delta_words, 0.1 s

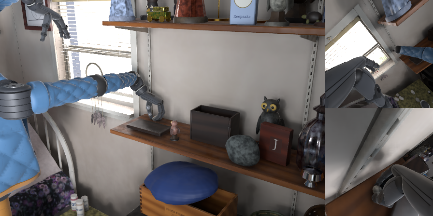R -41 544 1476, 1 100 -2, 97 -1 -23, 18, tips 16 26 124, 25 59 125, 6 62 126, -13 54 121. L -455 141 1375, 0 100 0, -59 0 -81, 96, tips 17 13 122, 29 -106 124, 6 -107 125, -18 -107 121. Camera 563, -1 32 95, 100 2 0

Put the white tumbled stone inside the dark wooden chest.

R right 4 up 16 near 5 tipnear 1 tipright 1 close 14t501509498i500495498m500496498r500500500 L right 1
